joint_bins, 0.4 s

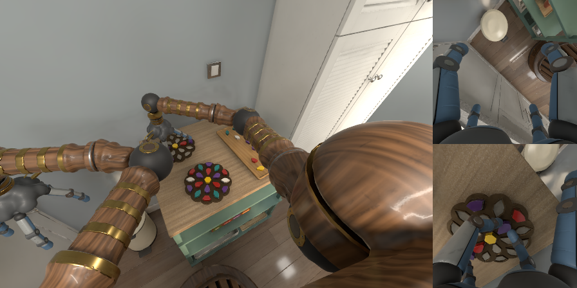R joints 29 71 -82 78 70 -94 53, 787 -139 28, 0 0 -100, 99 -11 0, 22, tips 0 -20 179, 143 0 161, 0 21 179, -143 0 160. L joints -45 79 87 116 -81 -97 20, 604 328 119, 0 0 -100, 0 -100 0, 195, tips 0 110 179, 110 0 179, 0 -110 179, -110 0 179. Torso joints 343. Base. Head -32 46. Camera 107 -44 709, 59 -37 -72, -53 -85 0

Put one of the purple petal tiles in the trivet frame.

128 128 128 128 128 128 128 25 128 128 128 128 128 128 128 129 129 128 128 128 128 128 128 128 128 128 128 255 128 128 128 128 128 128 128 128 128 128 128 128 128 128 128 128 128 128
